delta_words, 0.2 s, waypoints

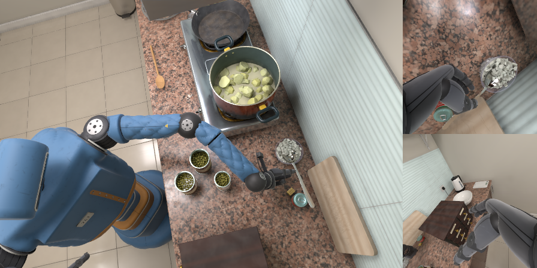R -375 686 -124, 70 60 39, 32 22 -92, 96, tips 17 -13 122, 29 106 124, 6 107 125, -18 107 121. L 218 1026 211, 94 29 20, 30 -95 -4, 22, tips 17 -28 124, 25 -66 125, 6 -66 125, -13 -40 67. Camera 1096, -12 93 36, 99 13 0

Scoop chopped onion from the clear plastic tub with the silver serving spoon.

R away 1 tipaway 0 L right 1 down 1 tipnear 1 ccw 1t500500500i500501500m500500500r500500499
